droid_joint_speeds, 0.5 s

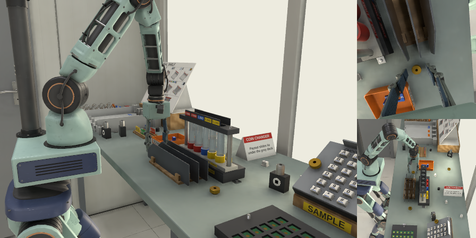R joints 21 31 51 130 -41 37 -34, 364 141 31, 0 0 -100, -100 -8 0, 58. Torso joints 354. Base. Camera -27 -887 383, 42 88 -21, 90 -43 0

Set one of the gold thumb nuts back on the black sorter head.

[-0.01, -0.01, -0.01, 0.01, -0.02, -0.01, 0.02, 0.86, 0.000, 0.000, 0.000, 0.000]
